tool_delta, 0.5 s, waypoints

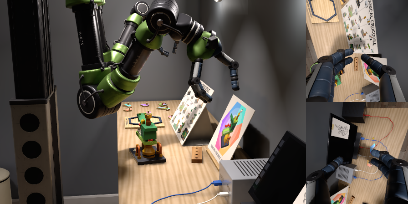R 165 206 1003, 35 92 -20, -90 27 -35, 65, tips 0 -42 145, 12 41 147, -12 41 146. L 77 206 1923, 31 91 26, 95 -27 -17, 18, tips 0 18 145, 12 -17 146, -12 -17 147. Base. Camera 650, 0 23 97, 100 1 0

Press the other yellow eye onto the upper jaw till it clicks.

R494524571499499500474t500514500i500486500m500486500 L501498500500500500499t500499500i500501499m500501499 B500500500
